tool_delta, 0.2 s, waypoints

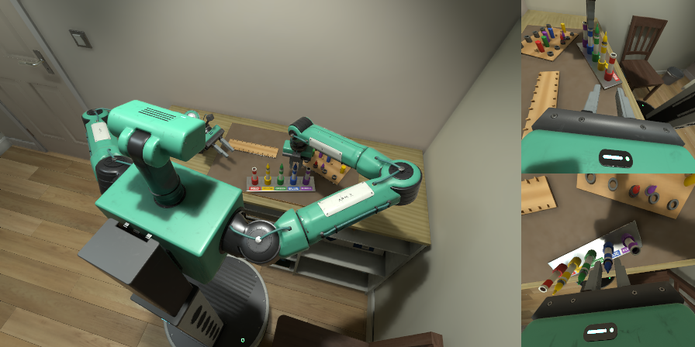R 133 900 708, 0 100 0, 96 0 -27, 24. L -151 909 794, 74 44 -51, -56 0 -83, 30. Base. Camera 1044, -1 80 60, 100 1 0

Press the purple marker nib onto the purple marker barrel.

R501500476500500512500 L499500500500501500500 B501500500
